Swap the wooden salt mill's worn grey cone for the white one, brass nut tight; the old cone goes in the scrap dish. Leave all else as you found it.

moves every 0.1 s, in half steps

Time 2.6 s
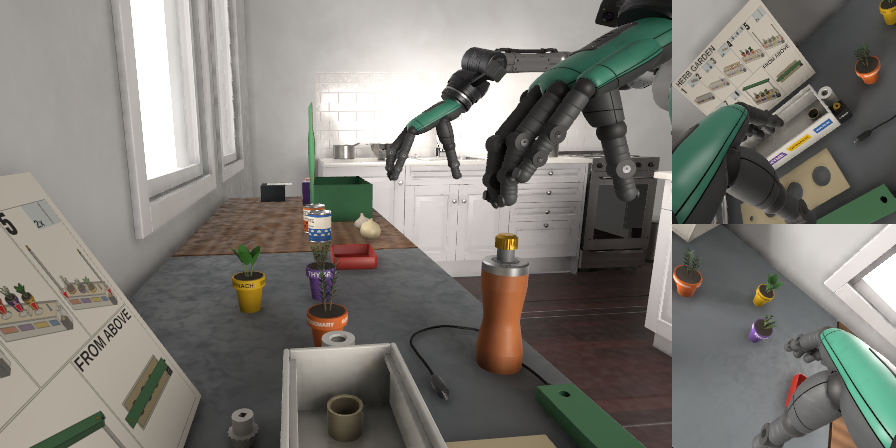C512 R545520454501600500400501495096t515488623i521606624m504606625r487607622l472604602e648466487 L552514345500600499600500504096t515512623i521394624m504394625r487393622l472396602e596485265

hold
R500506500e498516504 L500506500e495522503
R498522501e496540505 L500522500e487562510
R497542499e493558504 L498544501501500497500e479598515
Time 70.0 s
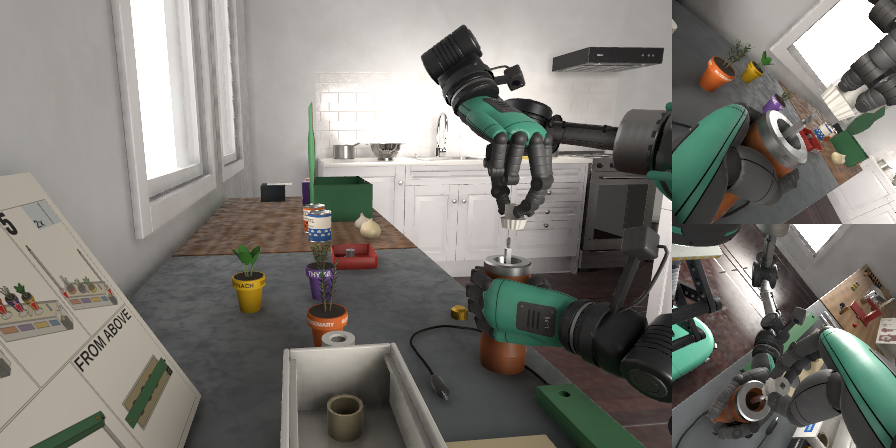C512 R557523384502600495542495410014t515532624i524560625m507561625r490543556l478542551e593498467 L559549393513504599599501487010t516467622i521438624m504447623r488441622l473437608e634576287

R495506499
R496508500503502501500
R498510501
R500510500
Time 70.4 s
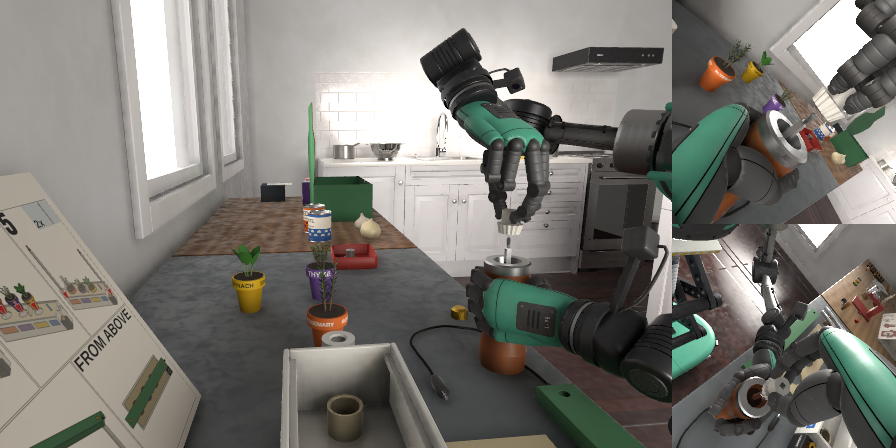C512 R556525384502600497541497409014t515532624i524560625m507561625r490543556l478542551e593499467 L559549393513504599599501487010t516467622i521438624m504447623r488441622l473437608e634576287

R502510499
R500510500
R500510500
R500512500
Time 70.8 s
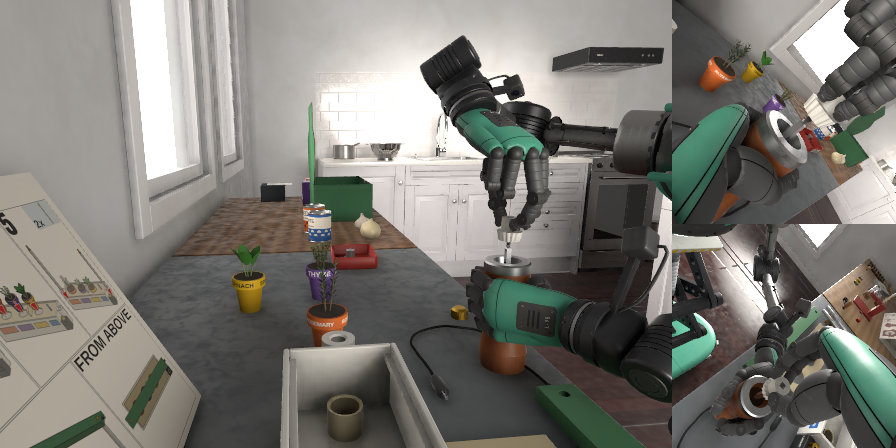C512 R556527384502600497541497409014t515532624i524560625m507561625r490543556l478542551e593500467 L559549393513504599599501487010t516467622i521438624m504447623r488441622l473437608e634576287

R500512500
R500510500
R500510500
R500510500
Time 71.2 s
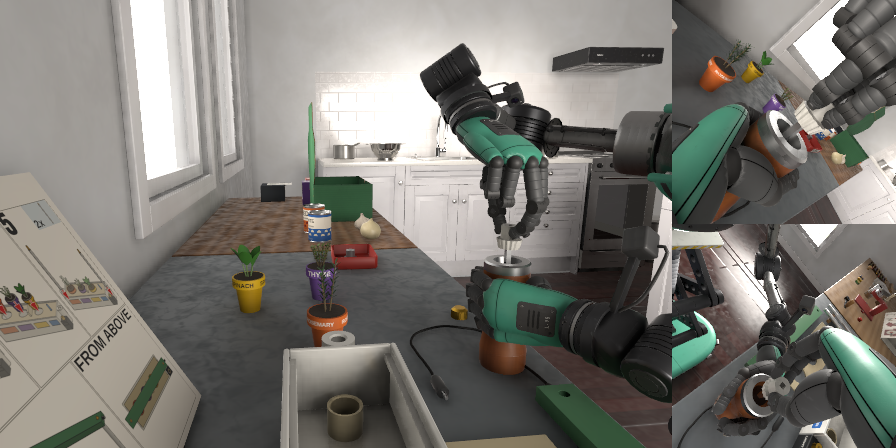C512 R556530384501600497541497409014t515532624i524560625m507561625r490543556l478542551e593501468 L559549393513504599599501487010t516467622i521438624m504447623r488441622l473437608e634576287

R500510500
R500510500
R500510500t502509497i498495498m499496498
R500510500
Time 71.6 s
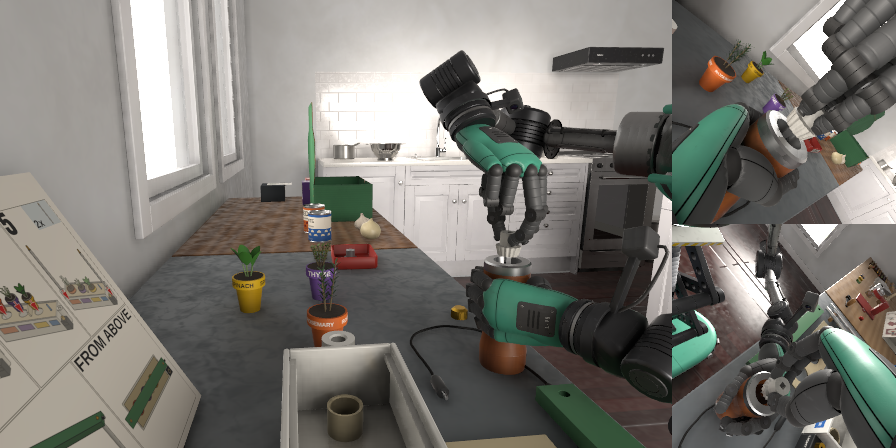C512 R556532384502600497541497409014t516532624i524559625m506561625r490543556l478542551e593501468 L559549393513504599599501487010t516467622i521438624m504447623r488441622l473437608e634576287

R500510500
R500512500
R500512500
R500510500
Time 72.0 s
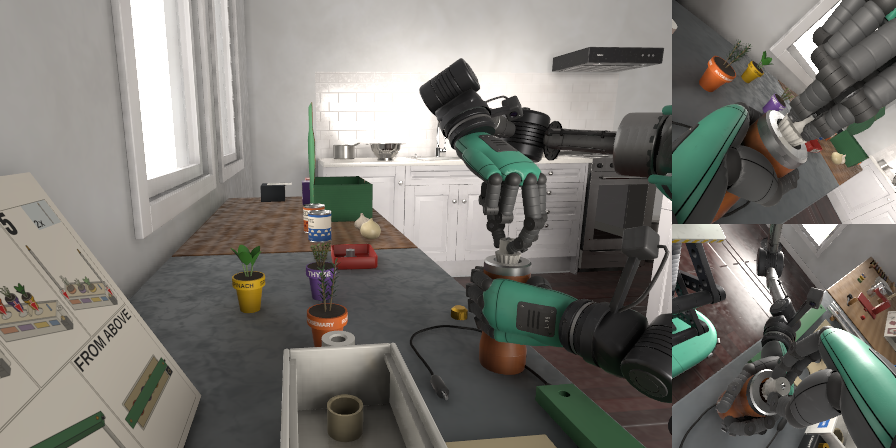C512 R556535384502600497541497409014t516532624i523560625m506561625r490543556l478542551e594503468 L559549393513504599599501487010t516467622i521438624m504447623r488441622l473437608e634576287

R500510500t500510497m500497499
R500510500
R500510500
hold
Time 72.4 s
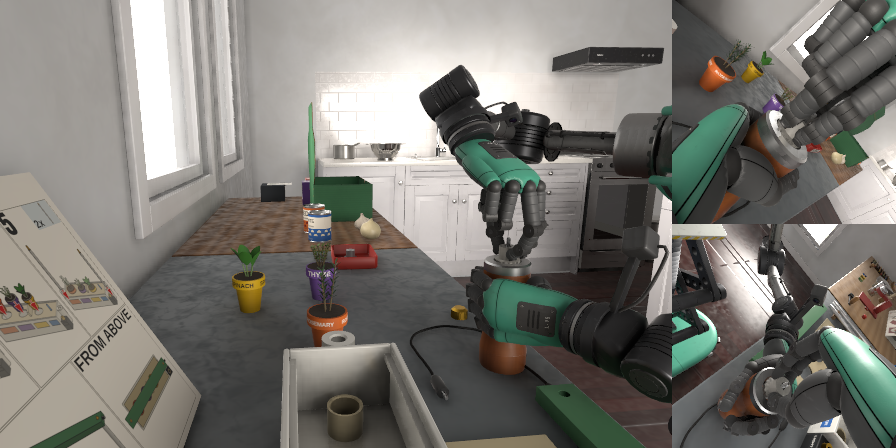C512 R556537384501600497541497409014t516532624i523560625m506561625r490543556l478542551e594503469 L559549393513504599599501487010t516467622i521438624m504447623r488441622l473437608e634576287

hold
hold
Rt500506498i500497499m500498499
Rt500501500i500499500m500499500
Rt500499500i500501500m500501500
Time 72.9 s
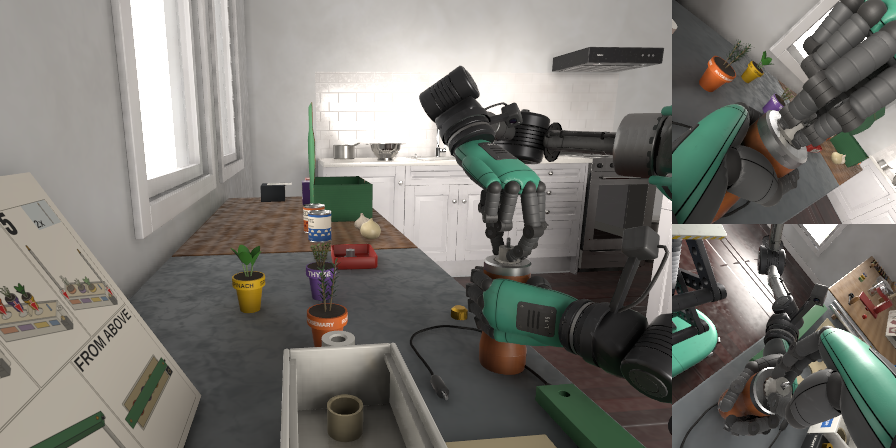C512 R556537384502600497541497409015t515531624i523560625m506562625r490543556l478542551e594503469 L559549393513504599599501487010t516467622i521438624m504447623r488441622l473437608e634576287

R500498500t500499500i500502500m500502500
R500486500497500499500t500498500i500502500m500502500
R500470504497502499500t500498500i500503500m500503500e504486502
R499448522497512499500t500494500i500507500m500507500r500499502l500499501e519478516
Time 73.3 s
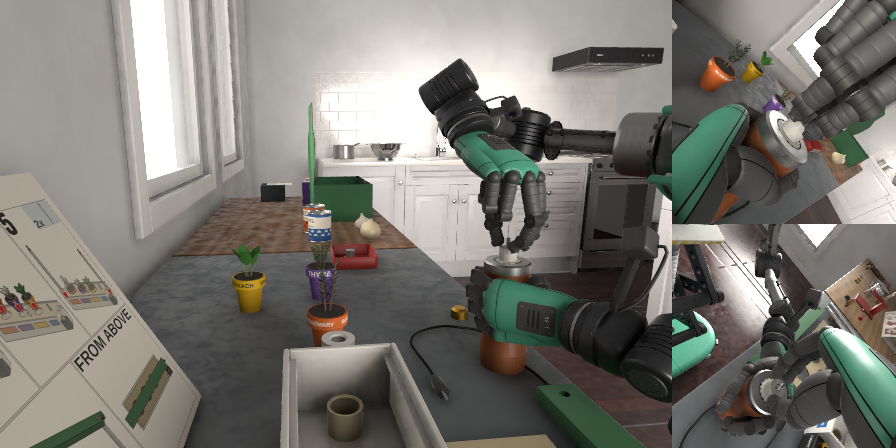C512 R556533385502600496540495408021t515529624i523563625m506565625r490543556l478542551e594502469 L559549393513504599599501487010t516467622i521438624m504447623r488441622l473437608e634576287

R498438543500524500500t500490500i500512500m500511500r500496504l501497503
R497470572500532500500r500499505l501498505
R496518594500536500500r500499503
R494552602500538500500r499501505l500500502
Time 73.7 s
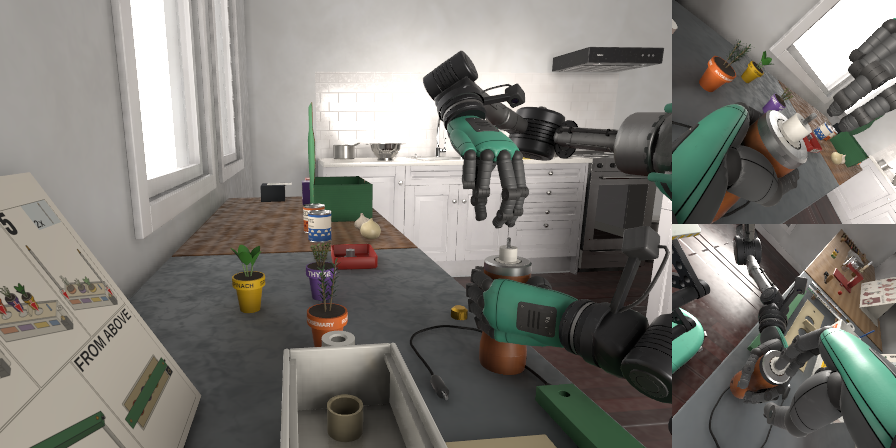C512 R555530400501600495518495402040t515519624i523574625m506575625r490541561l479539556e605502477 L559549393513504599599501487010t516467622i521438624m504447623r488441622l473437608e634576287

R493564597500538500500t500499500i500501500l500500502
R493576586500538500500
R493586574500538500500r500500502l500500502
R496598559500536500500
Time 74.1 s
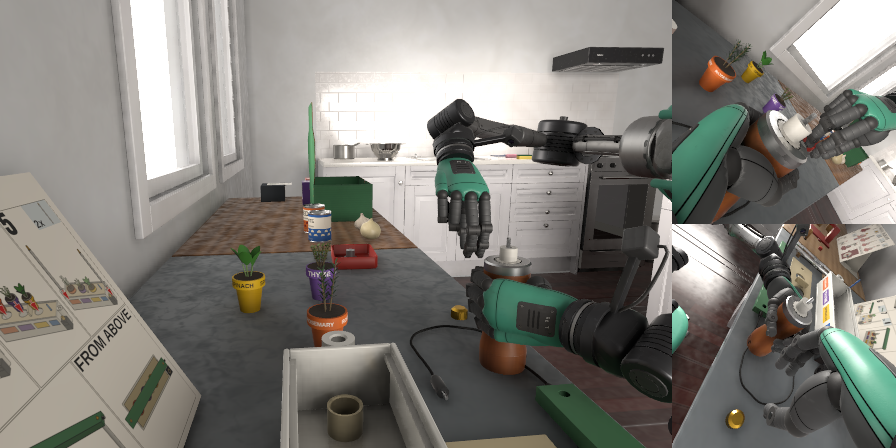C512 R554547417499600495490495401041t515519624i523575625m506575625r490541565l478539558e622506486 L559549393513504599599501487010t516467622i521438624m504447623r488441622l473437608e634576287

R497602542500534500500m501500500l501500502
R498592524500528500500r500499501
R499574510500522500500
R499552503500514500500
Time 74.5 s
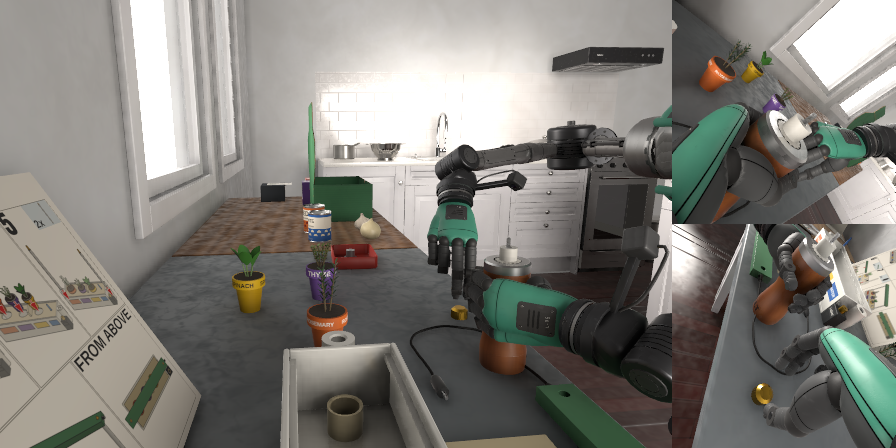C512 R554563422499600495473495404041t515519624i523575625m507575625r490540566l479539559e630509488 L559549393513504599599501487010t516467622i521438624m504447623r488441622l473437608e634576287

R500534500
R500516500
hold
hold
hold
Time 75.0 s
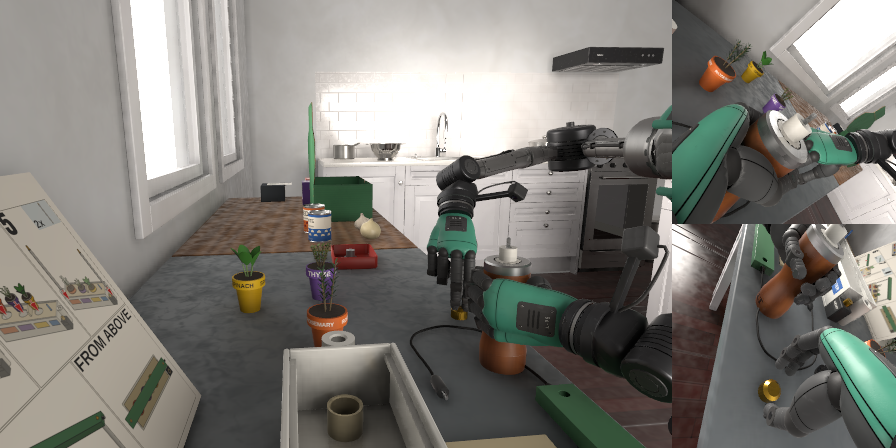C512 R554568422499600495471495405041t515519624i523575625m507575625r490540566l479539559e630509488 L559549393513504599599501487010t516467622i521438624m504447623r488441622l473437608e634576287

hold
R501510497i500501500m500499500
R501522497t500503500i500498500m500497500
R501524497t500508500i500492500m500491500
R500518500t500512500i500489500m500488500
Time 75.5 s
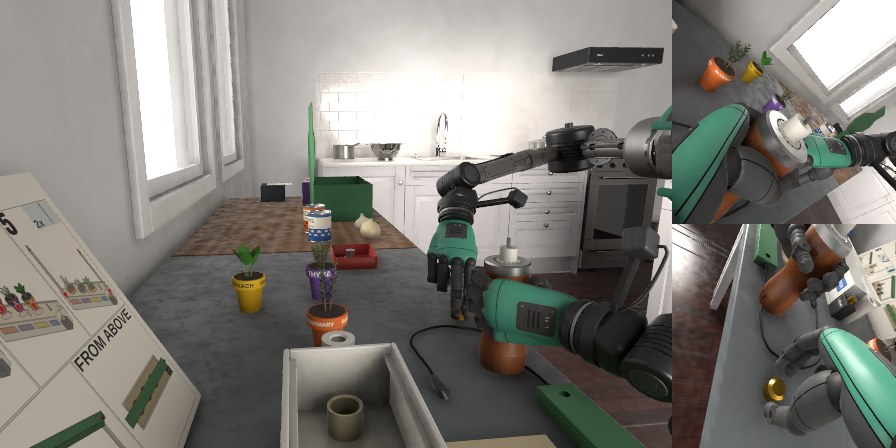C512 R554571422499600495471495405035t515522624i524572625m507571626r490540566l479539559e630510488 L559549393513504599599501487010t516467622i521438624m504447623r488441622l473437608e634576287

Rt500511500i500489500m500488500
R500502500t500506500i500496500m500494500
Rt500497500i500496500m500500499
Rt500504499i500499500m499496498
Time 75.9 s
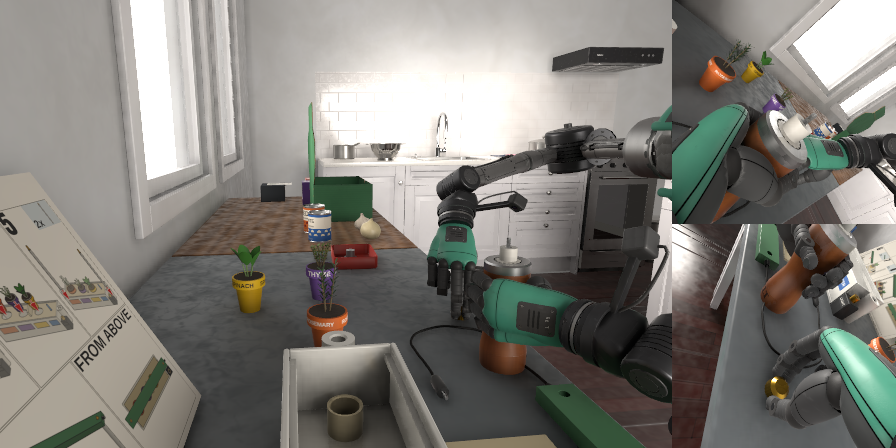C512 R554572422499600495471495405022t515527625i524564625m507564626r490540566l479539559e630510488 L559549393513504599599501487010t516467622i521438624m504447623r488441622l473437608e634576287

Rt501510497i499497499m499493497r500500498l500500498
R500502500501500502500t501517495i499496498m499491497r500500497
R501502502i499495498l501500497
Ri499494498r500500497
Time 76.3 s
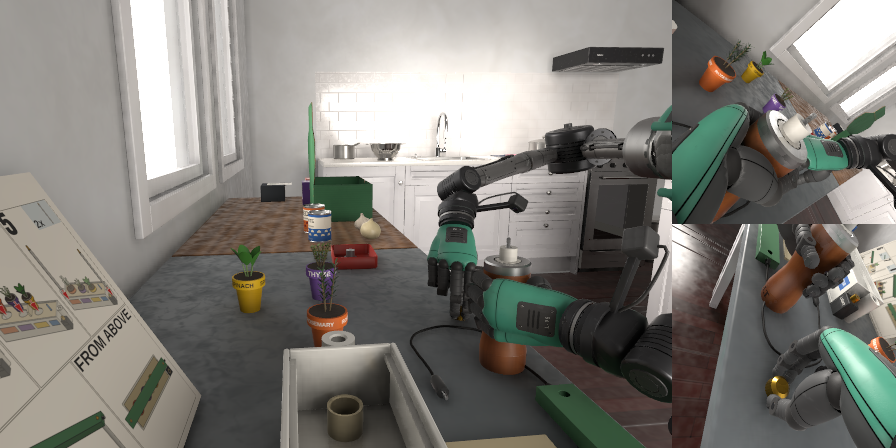C512 R554573422498600496471495405019t516529624i523563625m506563626r490540563l479539557e630510488 L559549393513504599599501487010t516467622i521438624m504447623r488441622l473437608e634576287

Rt500514496r500500497l501501498
Rl500500498
Rt500509498i500496499m500493498r500500497l500500498
R500498500l500500498
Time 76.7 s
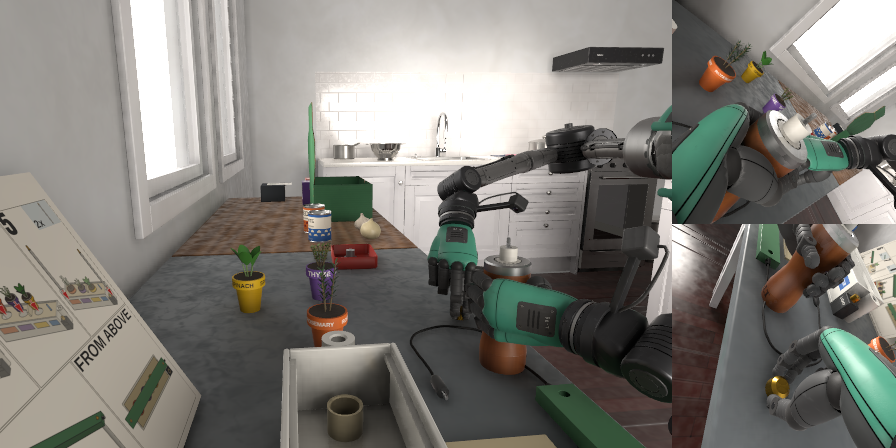C512 R555573422498600496471495405020t516529624i524563625m506563626r490540560l479539554e630510488 L559549393513504599599501487010t516467622i521438624m504447623r488441622l473437608e634576287

R500488500499498498500r500501497l500501498
R500470500499494498500l500501498
R500432496500476500500 L500500500
R501402490500456500500r500501498l500501499e463486492 L500502500
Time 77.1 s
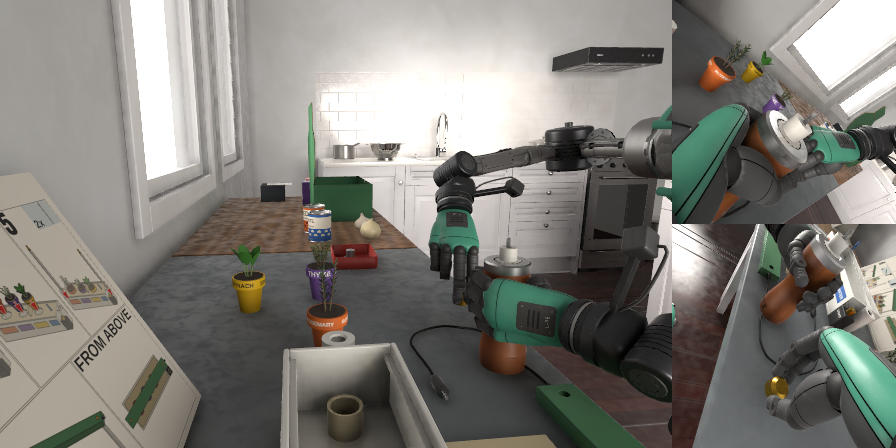C512 R555566422499600495478495403020t515528624i524563625m506563626r490541558l478540552e629509488 L559549394513504599599501487010t516467622i521438624m504447623r488441622l473437608e634576287

R501386478500446500500t500512497i499496499l500501499
R501386467502444499500t500513496i499495499m500493497r500501499
R502396450502444499500t500515496m500492497r500502499 L499504498
R504406432502444499500
